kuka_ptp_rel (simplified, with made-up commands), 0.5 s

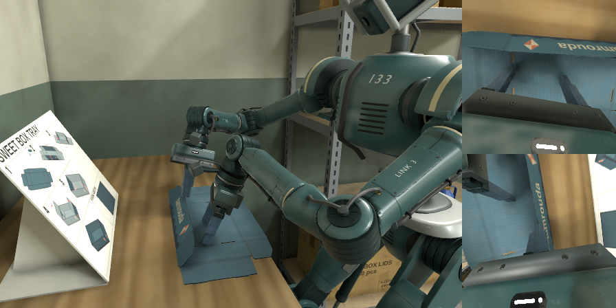R joints 48 47 -49 107 -111 78 -45, 496 -172 58, 28 36 -89, 96 -3 28, 0. L joints 58 10 -73 97 -142 92 63, 468 -42 17, 39 -9 -92, -22 -97 0, 90. Torso joints 337. Base. Camera 618 655 410, -27 -92 -29, -96 28 0

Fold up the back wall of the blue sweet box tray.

R: PTP_REL {A1 -1.46, A2 3.38, A3 -3.55, A4 17.94, A5 -2.70, A6 11.80, A7 18.76}
R: GRIP(0.3)
L: PTP_REL {A1 -0.78, A2 0.56, A3 -0.55, A4 3.32, A5 -0.63, A6 1.66, A7 2.04}
L: GRIP(90.0)
